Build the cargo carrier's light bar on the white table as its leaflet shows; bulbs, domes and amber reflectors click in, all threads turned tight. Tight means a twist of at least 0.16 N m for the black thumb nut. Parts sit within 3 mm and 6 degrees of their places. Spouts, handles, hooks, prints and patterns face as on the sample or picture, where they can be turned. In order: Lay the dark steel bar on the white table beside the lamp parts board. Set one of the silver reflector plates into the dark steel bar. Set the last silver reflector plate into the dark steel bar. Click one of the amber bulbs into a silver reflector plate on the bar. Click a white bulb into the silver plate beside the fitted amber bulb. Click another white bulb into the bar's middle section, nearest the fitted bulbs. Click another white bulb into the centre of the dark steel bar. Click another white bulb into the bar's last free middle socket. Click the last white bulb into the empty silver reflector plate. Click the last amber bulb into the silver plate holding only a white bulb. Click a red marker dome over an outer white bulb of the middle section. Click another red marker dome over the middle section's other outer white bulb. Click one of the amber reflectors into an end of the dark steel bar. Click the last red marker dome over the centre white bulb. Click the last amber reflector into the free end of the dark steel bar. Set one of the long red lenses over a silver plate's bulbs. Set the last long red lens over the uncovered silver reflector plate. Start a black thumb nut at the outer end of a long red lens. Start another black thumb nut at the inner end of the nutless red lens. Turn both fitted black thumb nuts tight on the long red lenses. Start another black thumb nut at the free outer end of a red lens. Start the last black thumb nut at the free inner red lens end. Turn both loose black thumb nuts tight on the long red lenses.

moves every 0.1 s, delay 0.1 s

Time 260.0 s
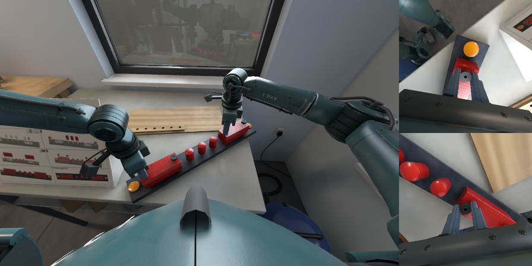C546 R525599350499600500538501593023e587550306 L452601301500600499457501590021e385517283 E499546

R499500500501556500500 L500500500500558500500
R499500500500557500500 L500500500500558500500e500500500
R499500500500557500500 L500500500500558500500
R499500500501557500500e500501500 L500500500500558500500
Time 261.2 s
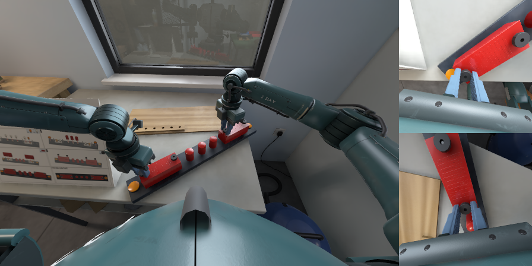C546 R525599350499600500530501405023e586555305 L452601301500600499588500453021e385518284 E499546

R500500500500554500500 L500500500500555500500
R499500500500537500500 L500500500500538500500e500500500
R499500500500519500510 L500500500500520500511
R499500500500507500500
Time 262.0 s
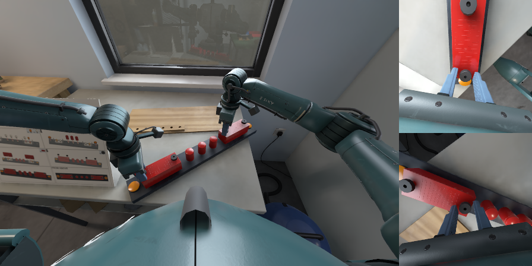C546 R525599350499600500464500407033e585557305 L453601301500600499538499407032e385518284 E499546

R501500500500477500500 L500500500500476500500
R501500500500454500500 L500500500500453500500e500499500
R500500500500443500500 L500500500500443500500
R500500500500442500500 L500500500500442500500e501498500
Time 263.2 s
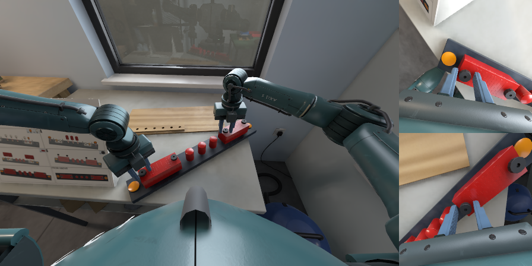C546 R525599350499600500597501525033e587551306 L453601302500600499553501585032e385518284 E499546

R500500500500442500500 L500500500500442500500
R500500500500442500500 L500500500500442500500e501497500
R500500500500442500500 L500500500500442500500
R500500500500442500500 L500500500500442500500
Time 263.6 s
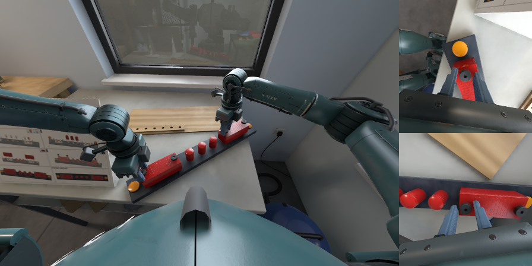C546 R525599350499600500546500589033e587550306 L453601302500600499473501596032e386517284 E499546

R500500500500442500500 L500500500500442499500e500498499
R500500500500442500500 L500500500500442499500
R500499500500442500500 L500500500500442500500
R500500500500442500500 L500500500500442500500e500498500
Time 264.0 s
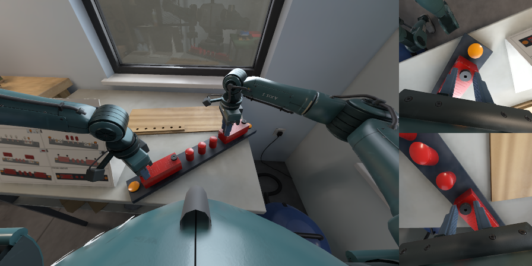C546 R525599350499600500466500594033e587548306 L453602301500600499410500544032e385517284 E499546

R500500500500442500500 L500500500500442500500
R500500500500442500500 L500500500500441500500
R500500500500443500500 L500500500500442500500e501498500
R500500500500442500500 L500500500500442500500
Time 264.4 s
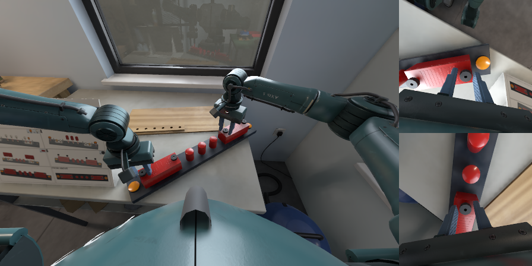C546 R525599350499600500404499528033e587547306 L452601302500600500411500454032e386516284 E499546

R500500500500442500500 L500500500500442500500e497507500
R500500500500442499500 L500500500500442500500
R500500500500442499500 L499500500500442500500
R500500500500446500485 L500500500501445500485
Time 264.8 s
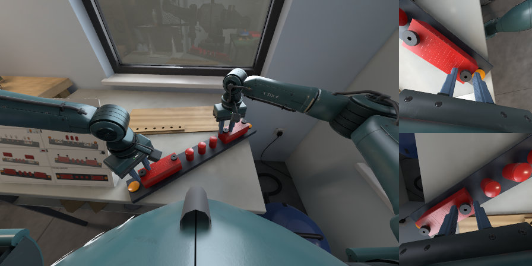C546 R525599350500600500410500457033e587546306 L452602301499600499465499406032e385518284 E499546

R500500500500462500500 L500500500501462500500
R500500500500481500500 L500500500500481500500
R500500500500493500500 L500500500500493500500
hold
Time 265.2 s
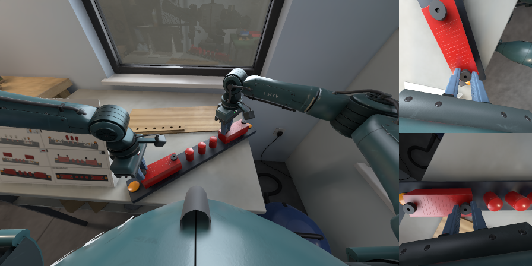C546 R525599350499600500431500427022e587546306 L452601301499600499501499400022e385519284 E499546

R500500500500500500495 L500500500500500500495
hold
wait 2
R500500500500523500500 L500500500500523500500e500498500
R500500500500546500500 L500500500500547500500
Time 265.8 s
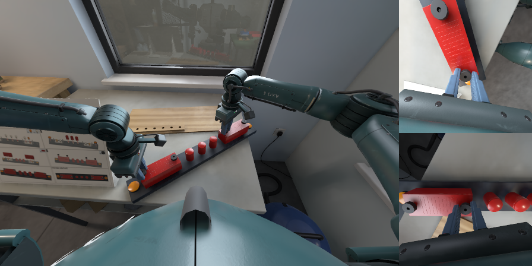C546 R525599350499600500424500435022e587546306 L452602301499600499491499400022e385519284 E499546

R500500500500557500500 L500500500500558500500e499499499
R500500500500558500500 L500500500500558500500
R500500500500558500500 L500500500500558500500
R500500500500558500500 L500500500500558500500e501500500
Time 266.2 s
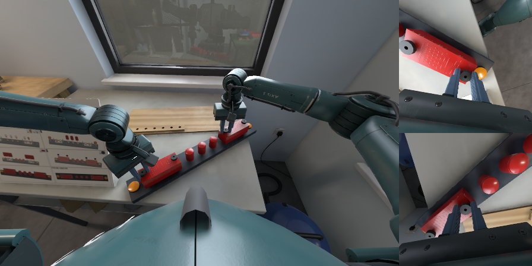C546 R525599350500600500403500522022e587547306 L452601301500600500414500449022e385519283 E499546

R500500500500558500500 L500500500500559500500
R500500500500558501500 L500500500500558500500
R500500500500558500500 L500500500500558500500e500501500
R500500500500558500500 L500500500500558500500
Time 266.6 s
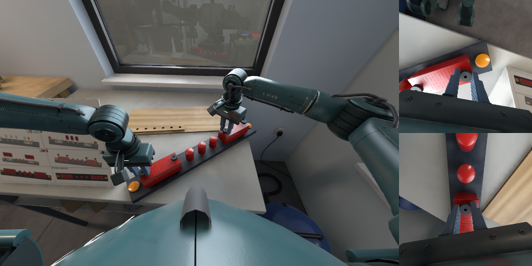C546 R525599350499600500442500582022e587548306 L453602301500600500402500519022e384519283 E499546

R500500500500558500500 L500500500500558501500
R500500500500558500500 L500500500500558501500e501499501
R500500500500558500500 L500500500500559500500
R500500500500558500500 L500500500500559500500
